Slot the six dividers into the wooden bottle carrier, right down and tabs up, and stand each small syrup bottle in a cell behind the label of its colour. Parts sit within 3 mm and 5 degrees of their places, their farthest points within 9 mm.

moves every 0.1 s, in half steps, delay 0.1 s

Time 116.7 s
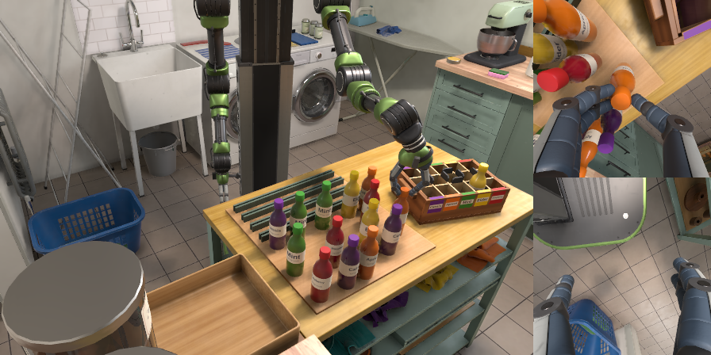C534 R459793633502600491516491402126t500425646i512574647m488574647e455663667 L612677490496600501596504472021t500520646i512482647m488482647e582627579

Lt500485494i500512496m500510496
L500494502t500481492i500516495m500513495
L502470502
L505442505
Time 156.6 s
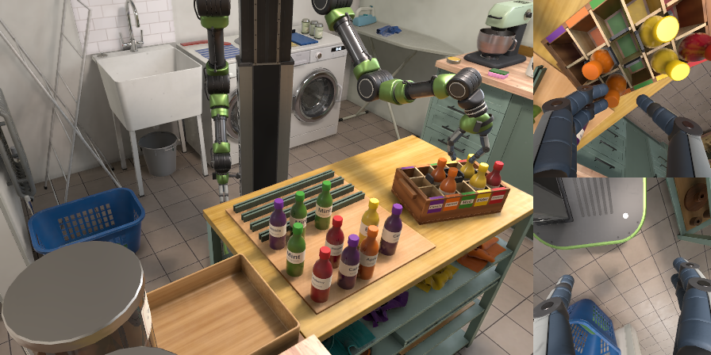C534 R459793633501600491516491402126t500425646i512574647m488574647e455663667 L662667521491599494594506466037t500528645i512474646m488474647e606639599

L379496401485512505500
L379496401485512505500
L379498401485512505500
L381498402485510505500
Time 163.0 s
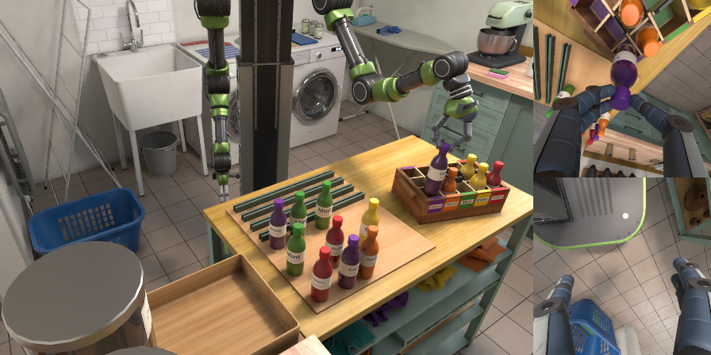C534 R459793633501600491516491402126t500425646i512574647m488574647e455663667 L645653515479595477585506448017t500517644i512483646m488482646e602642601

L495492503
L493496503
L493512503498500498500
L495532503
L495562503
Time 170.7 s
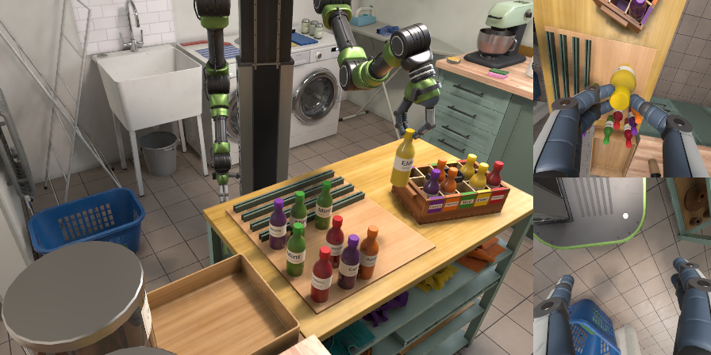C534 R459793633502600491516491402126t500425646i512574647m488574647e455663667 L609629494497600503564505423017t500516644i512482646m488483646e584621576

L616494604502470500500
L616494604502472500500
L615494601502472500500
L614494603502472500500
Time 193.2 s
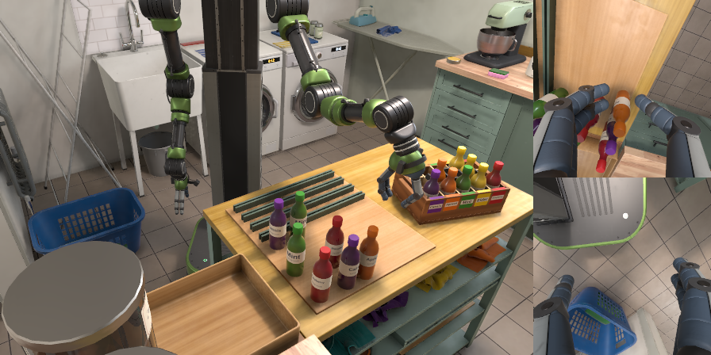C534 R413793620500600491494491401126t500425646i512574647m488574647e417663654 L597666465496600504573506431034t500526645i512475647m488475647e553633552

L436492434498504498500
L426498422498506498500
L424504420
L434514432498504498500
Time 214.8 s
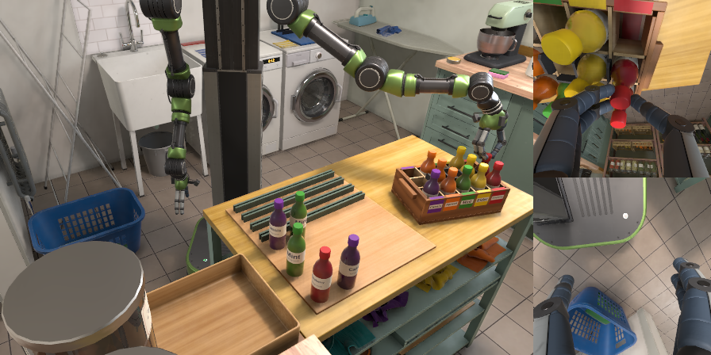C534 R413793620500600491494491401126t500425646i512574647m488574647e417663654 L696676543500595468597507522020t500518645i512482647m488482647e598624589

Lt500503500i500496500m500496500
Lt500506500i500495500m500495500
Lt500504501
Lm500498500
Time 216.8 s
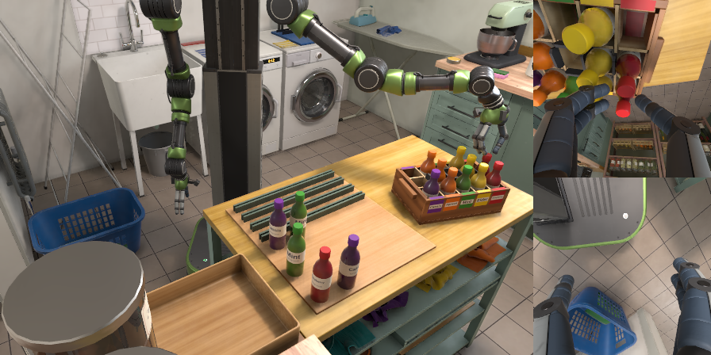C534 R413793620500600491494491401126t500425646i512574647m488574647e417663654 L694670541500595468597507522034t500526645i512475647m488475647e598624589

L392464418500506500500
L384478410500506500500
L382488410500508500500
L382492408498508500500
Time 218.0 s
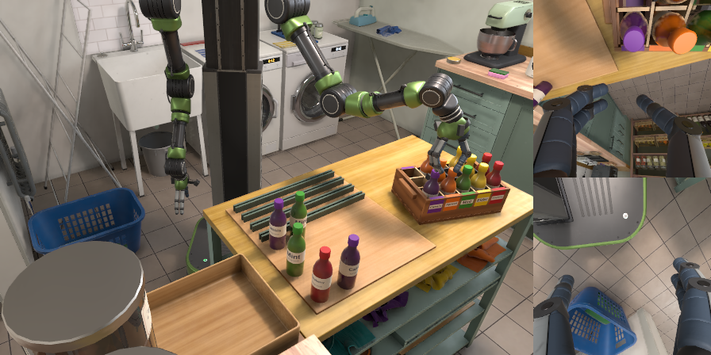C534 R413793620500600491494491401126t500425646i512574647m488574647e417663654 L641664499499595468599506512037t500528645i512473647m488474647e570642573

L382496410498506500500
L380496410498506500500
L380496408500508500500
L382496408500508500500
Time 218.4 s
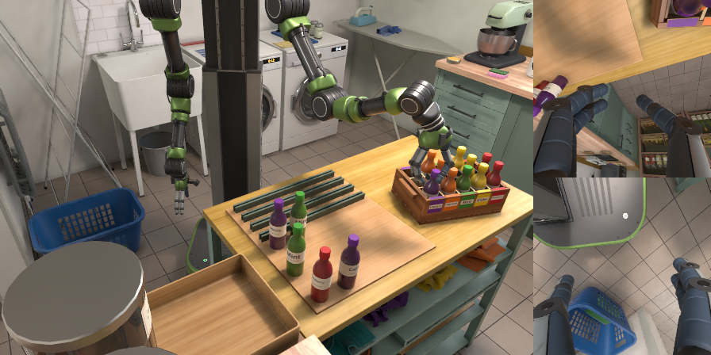C534 R413793620500600491494491401126t500425646i512574647m488574647e417663654 L623664484498594467599505509037t500528645i512473647m488474647e562643568

L382496408500508500500
L382496410498506500500
L380498410498506498500
L380496410498506498500
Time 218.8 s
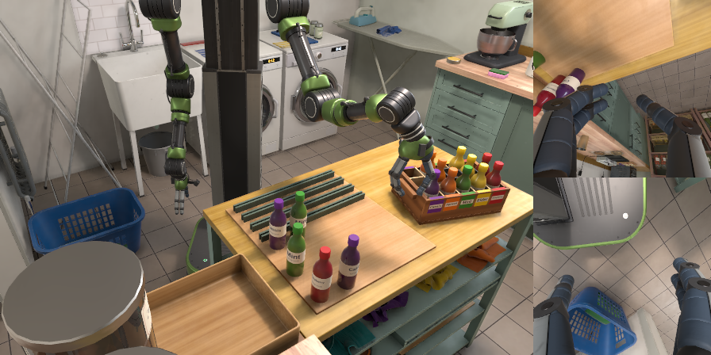C534 R413793620500600491494491401126t500425646i512574647m488574647e417663654 L605664470497594467600505505037t500528645i512473647m488474647e555641561

L380496408498508498500
L382498408498508500500
L382500408498508500500
L382504410498506500500
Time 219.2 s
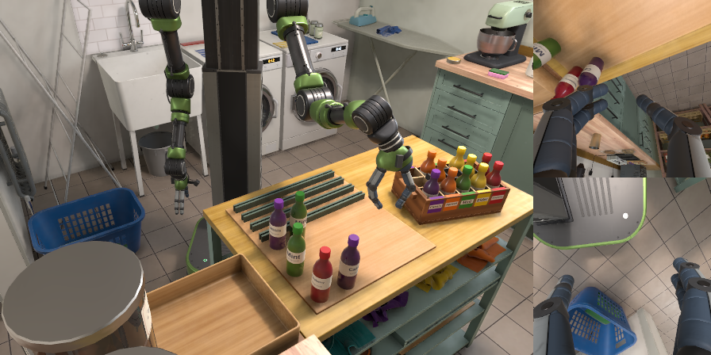C534 R413793620500600491494491401126t500425646i512574647m488574647e417663654 L587664455496594466600504501037t500528645i512473647m488474647e547637553

L384508412498506500500
L398518424498506500500
L418526440
L448524464
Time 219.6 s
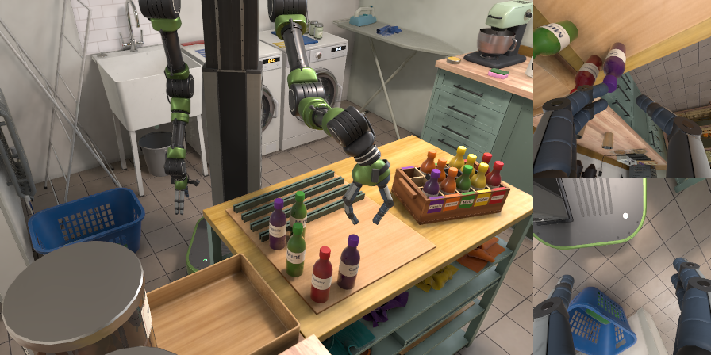C534 R413793620500600491494491401126t500425646i512574647m488574647e417663654 L570666441495594466600504498037t500528645i512473647m488474647e540630545

hold
hold
hold
L498498502
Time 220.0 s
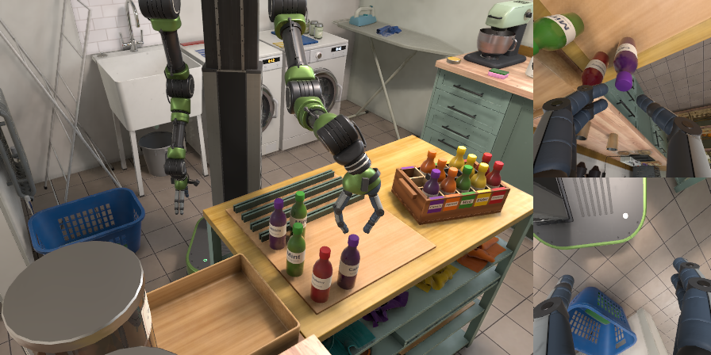C534 R413793620500600491494491401126t500425646i512574647m488574647e417663654 L565668438495594466600504497037t500528645i512473647m488474647e537626542

hold
L498502502
L500514502500502498500
L502532502t500496500i500504500m500505500
L504546502t500495500i500505500
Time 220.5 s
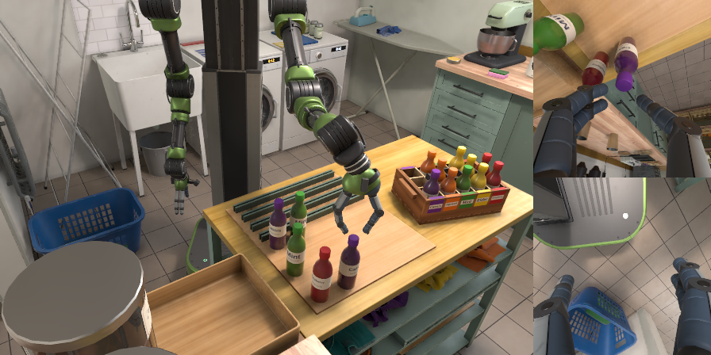C534 R413793620500600491494491401126t500425646i512574647m488574647e417663654 L565669438495594466600504497037t500528645i512473647m488474647e537627542

L502550502t500495500i500505500m500505500
L502538502t500495500i500505500m500506500
L500522502t500495500i500505500m500506500
Lt500495500i500505500m500506500
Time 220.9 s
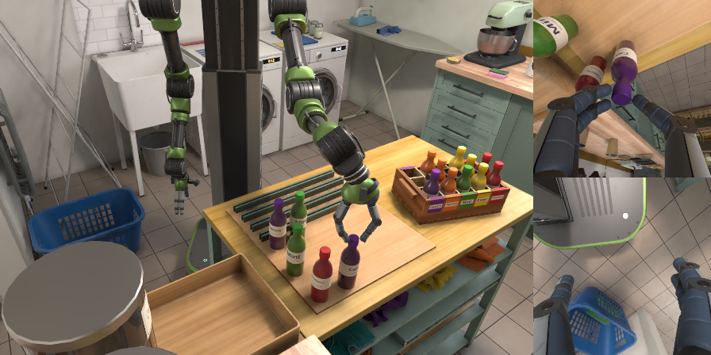C534 R413793620500600491494491401126t500425646i512574647m488574647e417663654 L565676438495594466600504496026t500522645i512479647m488479647e537627543

Lt500498500i500505500m500501500
Lt500492497i500507498m500507497
Lt500483492i500513494m500514494
Lt500477489i500519492m500520492
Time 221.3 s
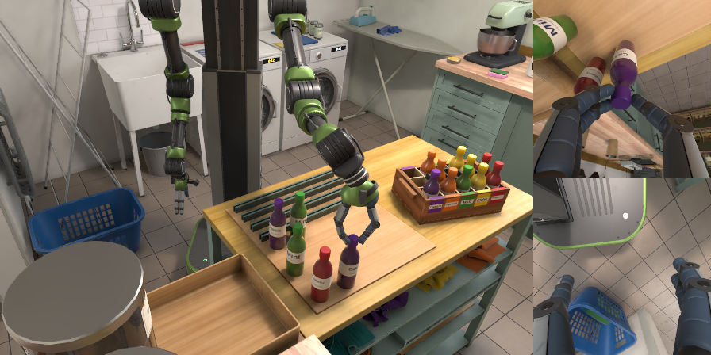C534 R413793620500600491494491401126t500425646i512574647m488574647e417663654 L565677438495594466600504496020t500519645i512482647m488482647e537627543

Lm500519492
L500494502
L500480502
L500460502
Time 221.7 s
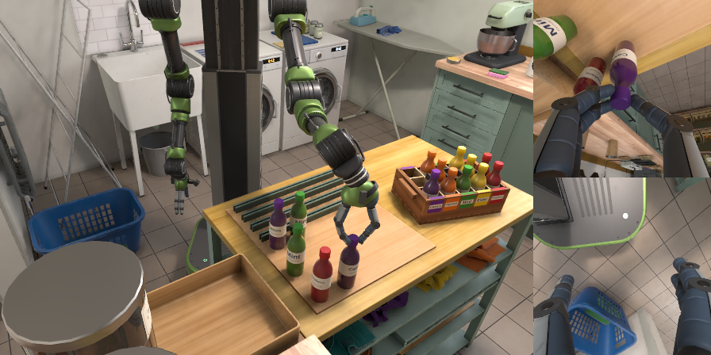C534 R413793620500600491494491401126t500425646i512574647m488574647e417663654 L565677438495594466600504496017t500517644i512482646m488483646e537627543

L500432502
L498408502
L496406504
L496412506
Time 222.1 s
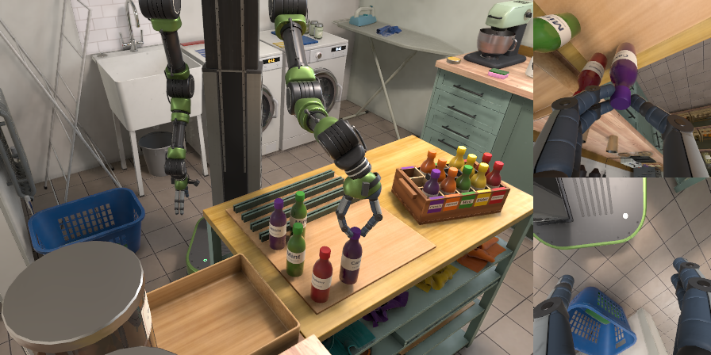C534 R413793620500600491494491401126t500425646i512574647m488574647e417663655 L566669437495594466600504496017t500517644i512482646m488483646e537627542

L498438506
L498462504
hold
hold
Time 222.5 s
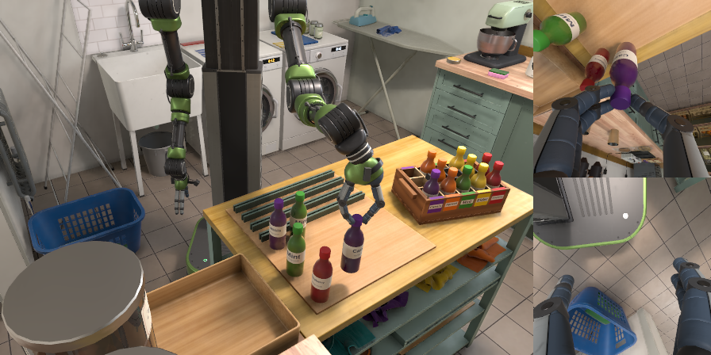C534 R413793620500600491494491401126t500425646i512574647m488574647e417663655 L566661437495594466600504496017t500517644i512482646m488483646e537625541

hold
hold
hold
hold
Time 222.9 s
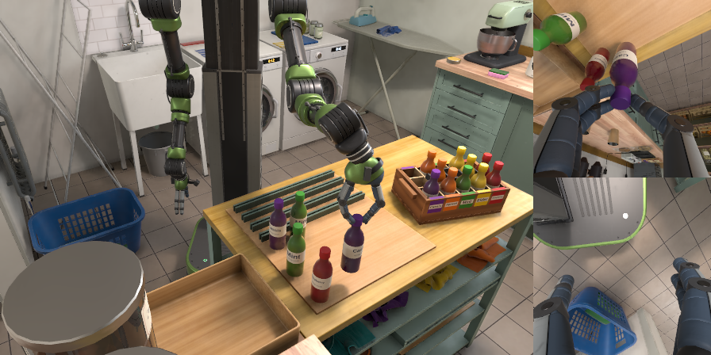C534 R413793620500600491494491401126t500425646i512574647m488574647e417663654 L566660437495594466600504496017t500517644i512482646m488483646e537625541

hold
hold
R500496502 L498488506
R498486502e500486498 L498478506e500484498
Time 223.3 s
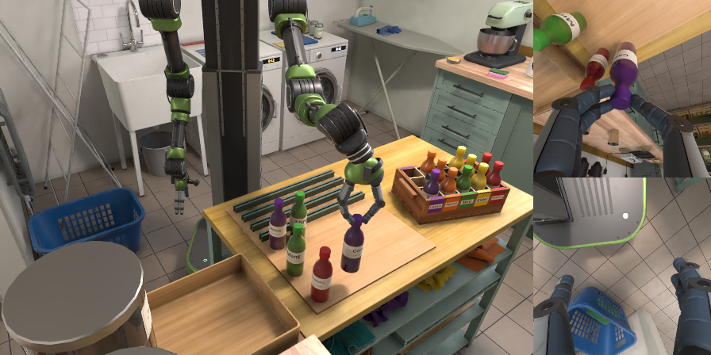C534 R413793620500600491494491401126t500425646i512574647m488574647e417663655 L566661437495594466600504496017t500517644i512482646m488483646e537625541

R498470502e500470498 L498462506e500466498
R498452502e500454498 L498444504e500448496
R500438502e500444506 L498428504e500438496
R500434502e500440508 L498424504e500436496
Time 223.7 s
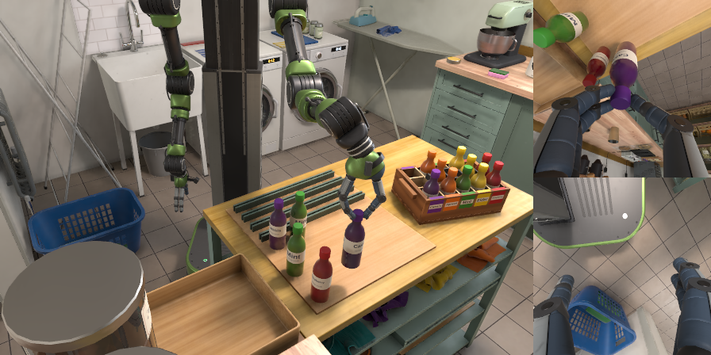C534 R413788620500600491494491401126t500425646i512574647m488574647e417660655 L566656437495594466600504496017t500517644i512482646m488483646e537622541

R500436502e500442504 L498426504e500436496
R498438502e500442502 L498430504e500436496
R498440504e500442500 L498432504e500438496
R498442504e500444498 L498436504e500438498
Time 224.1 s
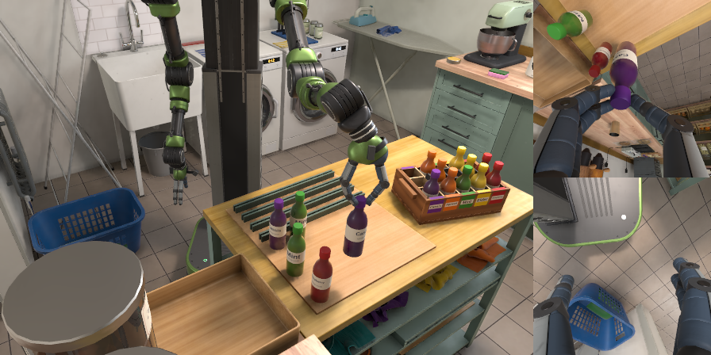C534 R413778620500600491494491401126t500425646i512574647m488574647e417651656 L566645437495594466600504496017t500517644i512482646m488483646e537612541

R498444502e500444496 L498436506e500438498
R500444502e500444496 L498436506e500438498
R500444502e500444496 L498434506i500519492m500519492e500438498
R500446502e498444494 L498438504e500438498
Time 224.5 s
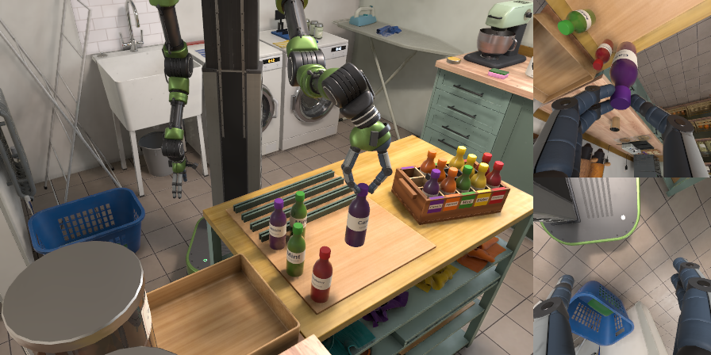C534 R413769620500600491494491401126t500425646i512574647m488574647e417642656 L566637437495594466600504496017t500517644i512482646m488483646e537603541

R498456502e498448484 L498448504e500442500
hold
L498480506
hold
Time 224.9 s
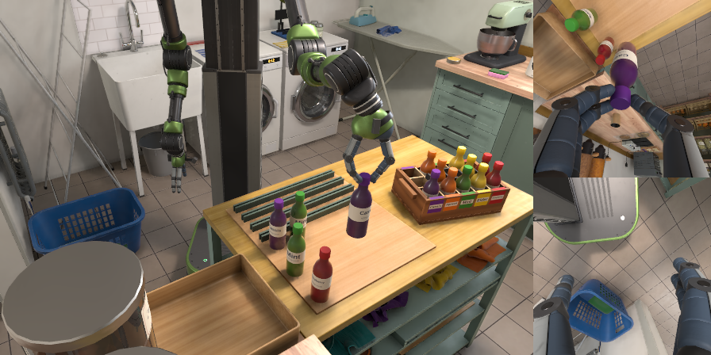C534 R413763620500600491494491401126t500425646i512574647m488574647e417633655 L566630437495594466600504496017t500517644i512483646m488483646e537595541

L498488504
hold
hold
L508474518500496500500
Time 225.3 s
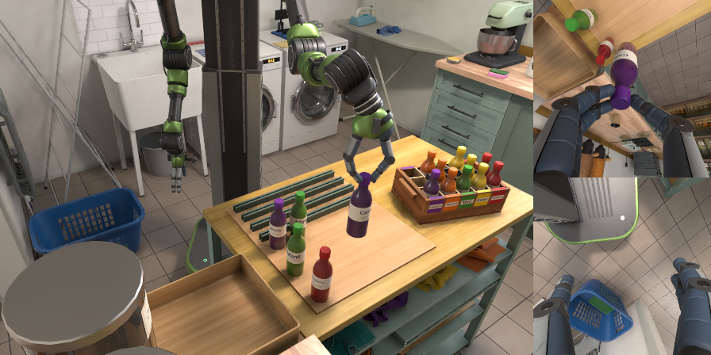C534 R413762620500600491494491401126t500425646i512574647m488574647e417633654 L566630437495594466600504496017t500517644i512483646m488483646e537594541

L522462536500492500500
L548460566500484500500
L568470592500478500500
L584482612502474500500
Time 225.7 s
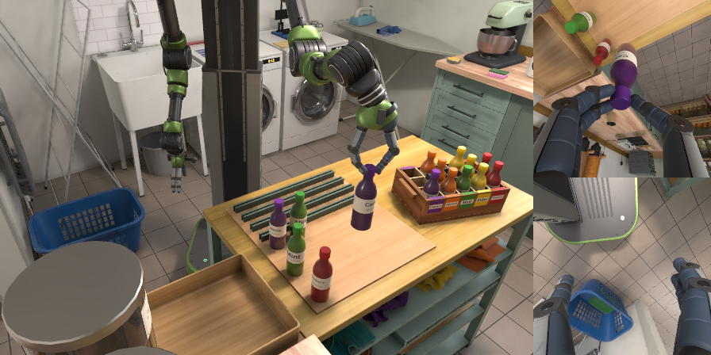C534 R413762620500600491494491401126t500425646i512574647m488574647e417633654 L570626443497594466600504501017t500517644i512483646m488483646e538596543

L590486620502472500500
L592490622502472502500
L592490622502472502500
L592492622502470502500
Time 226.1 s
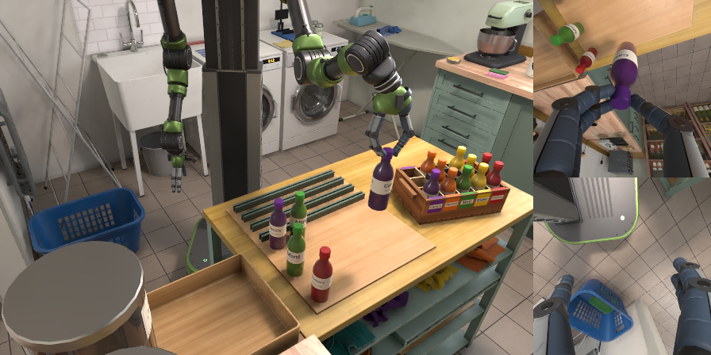C534 R413762620500600491494491401126t500425646i512574647m488574647e417633654 L584625460501594466599504516017t500517644i512483646m488483646e543606551

L592492622502470500500
L592492622502470500500
L592492622500472500500
L592492622500472500500t500480491
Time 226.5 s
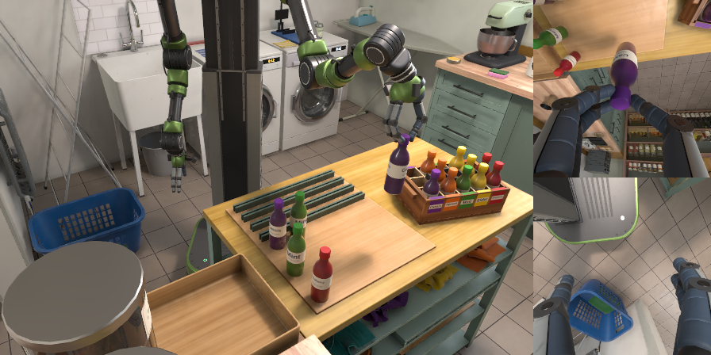C534 R413762620500600491494491401126t500425646i512574647m488574647e417633654 L599625479506594467595505531017t500517644i512483646m488483646e549613560

L592492622502470502500
L592492622502470502500
L592492622502470502500
L592496622502472500500
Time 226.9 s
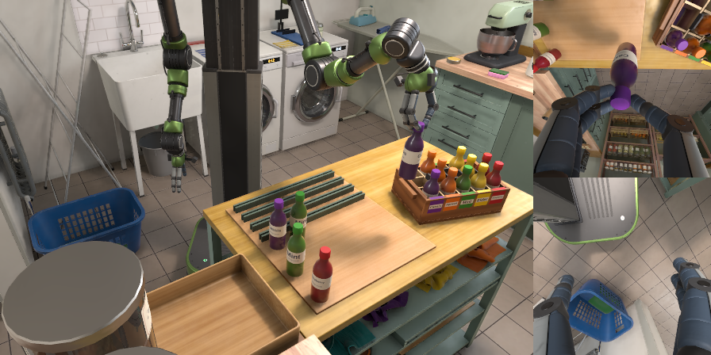C534 R413762620500600491494491401126t500425646i512574647m488574647e417633654 L614625497510595469589506546017t500517644i512483646m488483646e554617568

L590502620502472500500
L588514620500472500500
L586528614500472500500
L576556604500474500500
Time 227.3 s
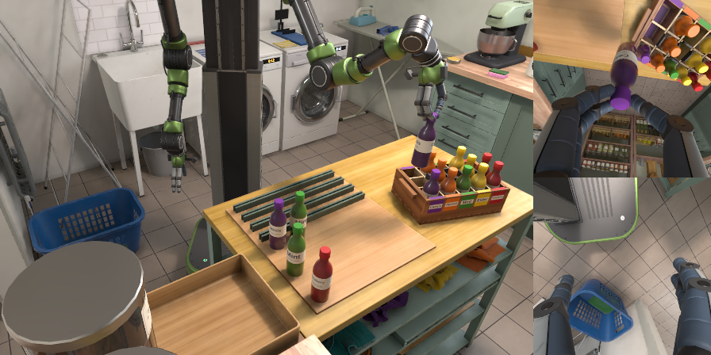C534 R413762620500600491494491401126t500425646i512574647m488574647e417633654 L629627515514595471581506558017t500517644i512483646m488483646e560619576

L564578588500478500500
L544592562
L526590540500490500500
L510562522
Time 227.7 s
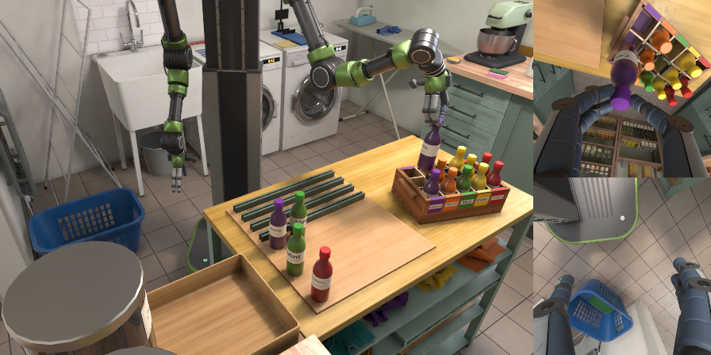C534 R413762620500600491494491401126t500425646i512574647m488574647e417633654 L640640528517595473574506567017t500517644i512483646m488483646e561623584

hold
hold
L498496506
hold
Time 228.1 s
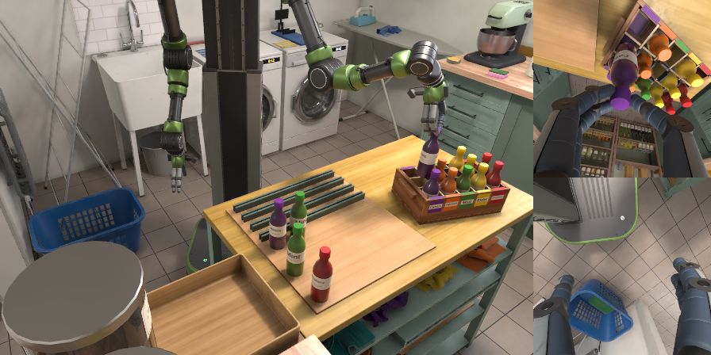C534 R413762620500600491494491401126t500425646i512574647m488574647e417633654 L640647529517595473573506568017t500517644i512483646m488483646e559625587

L498492504
hold
L496496502
L494502502500500498500
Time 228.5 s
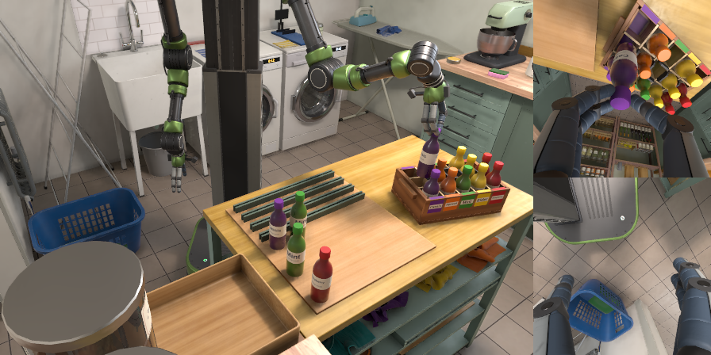C534 R413762620499600491494491401126t500425646i512574647m488574647e417633654 L641647529517595473573506568017t500517644i512483646m488483646e559625587

L494514502
L494522504
L494530504i500520491m500520492
L496534504
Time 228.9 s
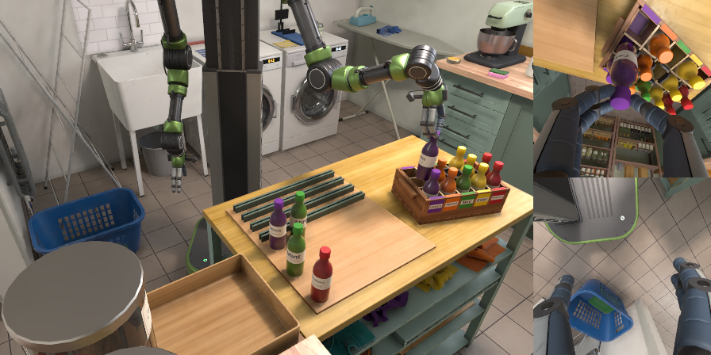C534 R413762620500600491494491401126t500425646i512574647m488574647e417633654 L640650529518595474573505568017t500517644i512483646m488483646e558625588

L496544504
L496556504
L496574504
L496586504
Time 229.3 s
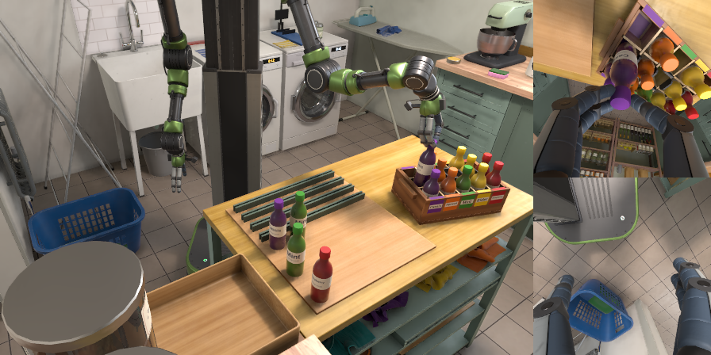C534 R413762620500600491494491401126t500425646i512574647m488574647e417633654 L640658529518595474573505568017t500517644i512483646m488483646e557626589

L496588504
L496576504
L496556504
L496542504t500485494i500515494m500515494
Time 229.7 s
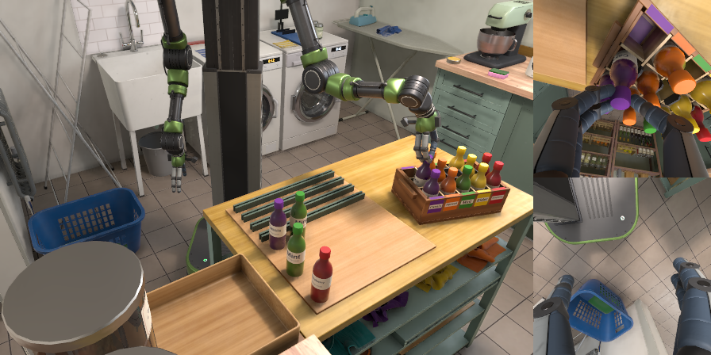C534 R413762620500600491494491401126t500425646i512574647m488574647e417633654 L640673529518595474573505568017t500517644i512483646m488483646e555628591

L496524504t500495498i500505498m500505498
Lt500501500i500499500m500499500
R498500502 L496502504t500502500i500498500m500498500
Lt500503500i500497500m500497500
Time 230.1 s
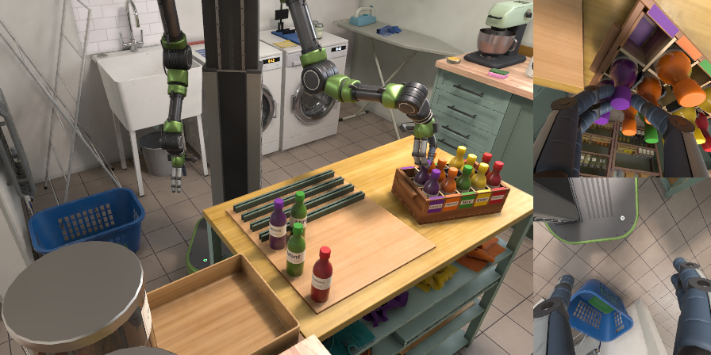C534 R413762620500600491494491401126t500425646i512574647m488574647e417633654 L640676529518595473573505568021t500519645i512481646m488482647e554628591

Lt500504500i500496500m500496500
Lt500504500i500495500m500494500
Lt500503501i500495500
Lt500502501i500498500m500498500
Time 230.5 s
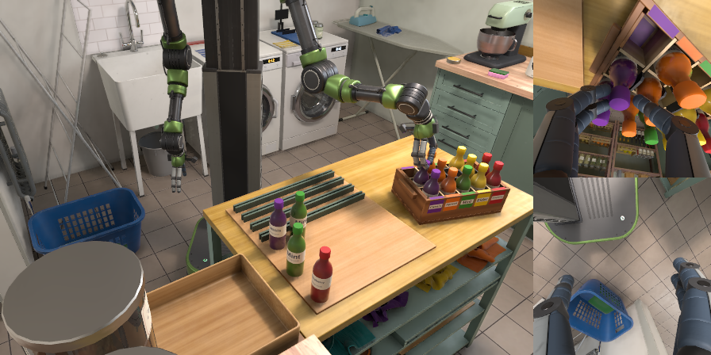C534 R413762620500600491494491401126t500425646i512574647m488574647e417633654 L640677529518595473573505568030t500523645i512476647m488477647e554628591

hold
Lt500501500
hold
hold
hold
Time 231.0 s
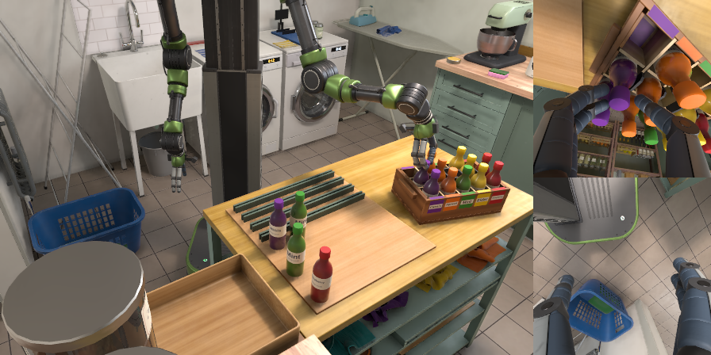C534 R413762620500600491494491401126t500425646i512574647m488574647e417633654 L640677529518595473573505568033t500525645i512475647m488476647e554628591

hold
L498498500
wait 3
L496468500
L486442496500504500500t500502500i500499500m500498500
L454426482500512500500
